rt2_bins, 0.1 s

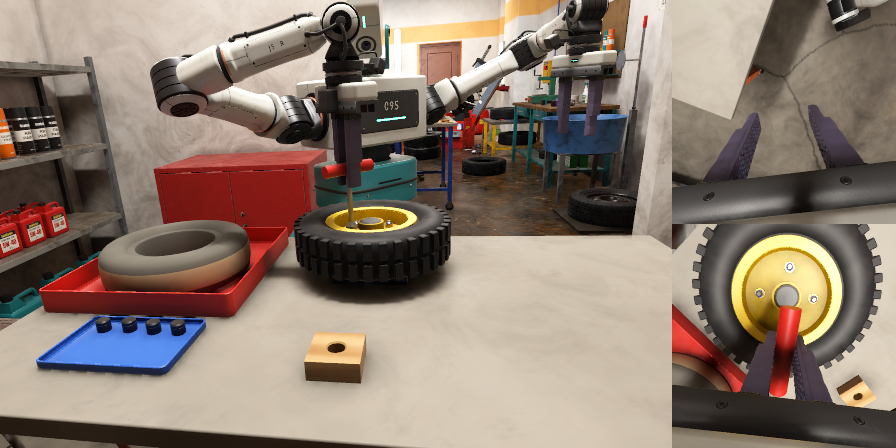R 350 -300 1043, 0 0 -100, 100 -7 0, 21. L 469 282 1079, 0 0 -100, -97 25 0, 62. Base. Camera 970 -781 1197, -78 56 -29, 60 80 -6

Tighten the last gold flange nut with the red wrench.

0 128 128 130 127 128 131 255 128 128 128 128 128 128 132 128 128 128
